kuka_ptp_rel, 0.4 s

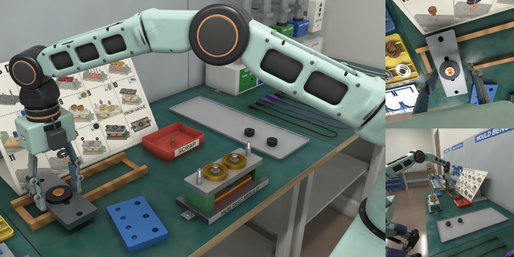R joints -21 60 8 49 -7 71 33, 639 280 44, -1 1 -100, -10 -100 0, 70. Torso joints 281. Base. Camera -21 633 561, 56 -69 -46, -77 -63 0

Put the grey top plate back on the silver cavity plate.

PTP_REL {A1 0.01, A2 -0.58, A3 0.01, A4 0.36, A5 0.04, A6 0.17, A7 0.03}
GRIP(59.7)
